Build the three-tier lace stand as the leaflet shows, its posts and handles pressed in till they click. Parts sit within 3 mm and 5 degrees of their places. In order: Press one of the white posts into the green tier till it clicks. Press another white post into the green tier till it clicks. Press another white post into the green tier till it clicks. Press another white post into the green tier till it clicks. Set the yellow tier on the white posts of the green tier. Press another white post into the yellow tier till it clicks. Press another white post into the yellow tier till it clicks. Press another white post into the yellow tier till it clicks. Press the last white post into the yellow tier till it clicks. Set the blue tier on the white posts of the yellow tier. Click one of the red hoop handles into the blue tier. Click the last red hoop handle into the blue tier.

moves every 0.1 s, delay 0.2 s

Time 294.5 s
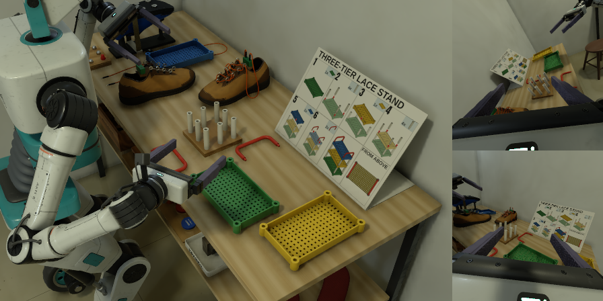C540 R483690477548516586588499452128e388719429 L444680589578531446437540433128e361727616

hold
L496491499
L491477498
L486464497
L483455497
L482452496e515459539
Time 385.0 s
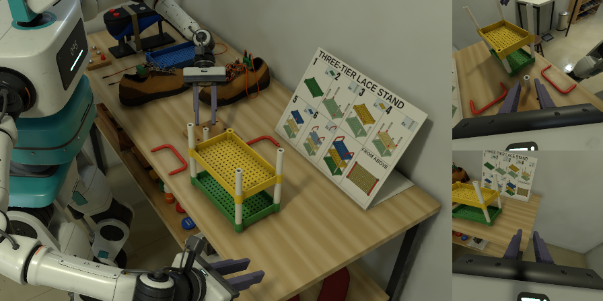C540 R513707402564553556566500425030e399660384 L484723547502563423400500497038e428653644

L501519482
L501521482
L501516485
L500509492
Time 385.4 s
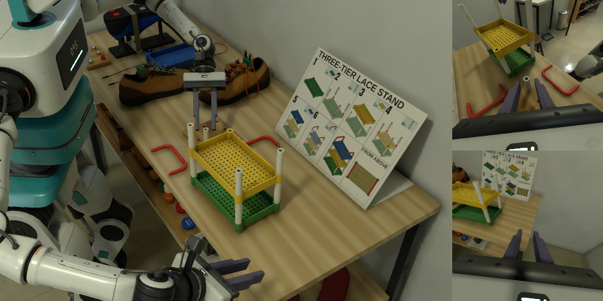C540 R513707402564553556566500425030e399660384 L484729541502563422400500498038e432657640

hold
hold
L500500500500500500462
hold
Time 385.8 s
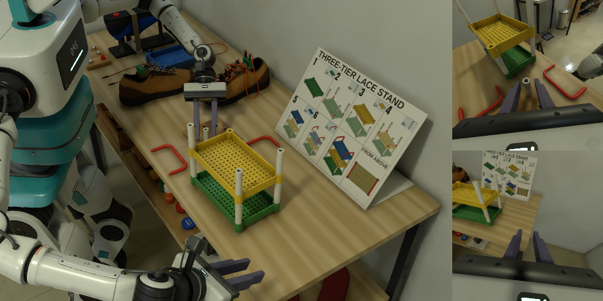C540 R513707402564553556566500425030e399660384 L484732539502563423400501498038e434658639

hold
hold
hold
hold
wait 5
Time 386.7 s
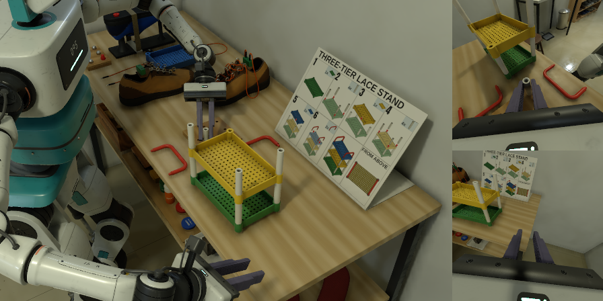C540 R513707402564553556566500425030e399660384 L484732539502563423400501498016e434658639

hold
L500490500
L500479499
L504467496e501482502
L508459491
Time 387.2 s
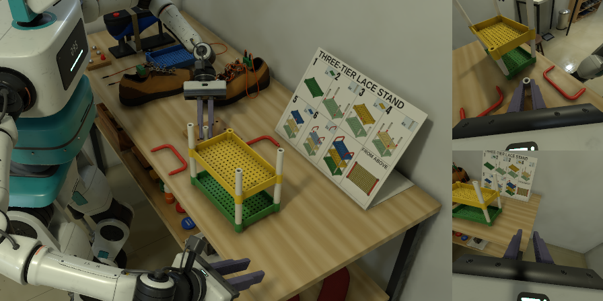C540 R513707402564553556566500425030e399660384 L484728538502563423400501498016e433656640

L515456485
L520456480
L523457477
L525459475
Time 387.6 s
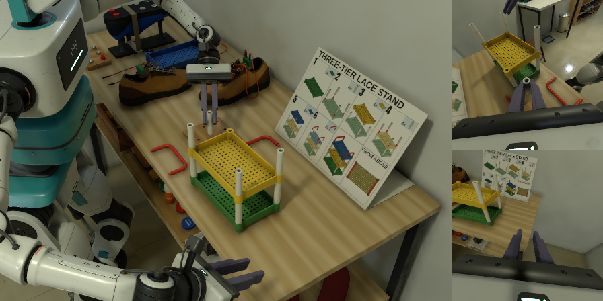C540 R513707402564553556566500425030e399660384 L490709532502563423400500498016e438648637

L526461475e521481477
L524467476499499500500
L514490484
L505513494
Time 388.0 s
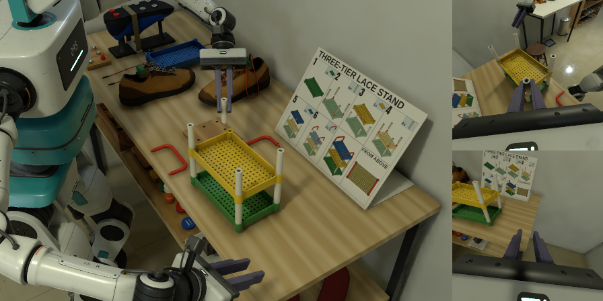C540 R513707402564553556566500425030e399660384 L501692522502563422400500498016e447641627

L501516500
hold
hold
L500500500501500500500
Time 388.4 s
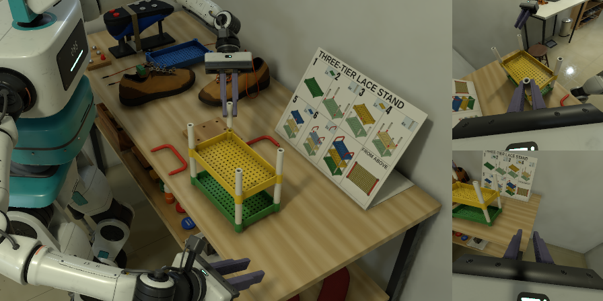C540 R513707402564553556566500425030e399660384 L502696520502563422400500497016e448643625

hold
hold
L500504500
L500508501
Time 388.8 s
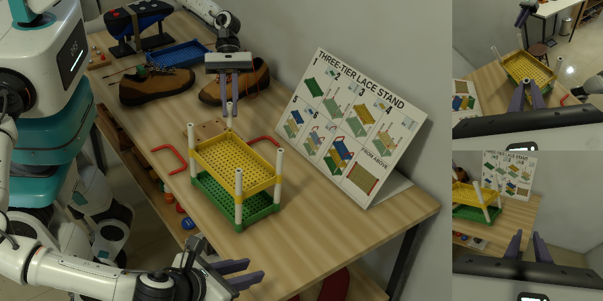C540 R513707402564553556566500425030e399660384 L502696520502563423400500497016e448642625

L500510501
L500510501
L500511501501500501500
L501512501
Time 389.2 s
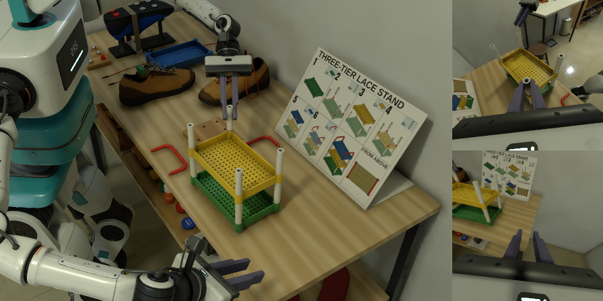C540 R513707402564553556566500425030e399660384 L502700520502563422400500497016e448645625

L500517501503500501500
L500522501504500502500
L499523501
hold
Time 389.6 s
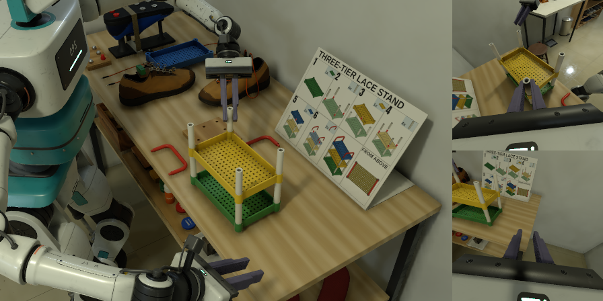C540 R513707402564552556566500425030e399660384 L502700520502563422400499497016e449645624

hold
L499513501502500500500
L499504500500500500522
L499502500
hold
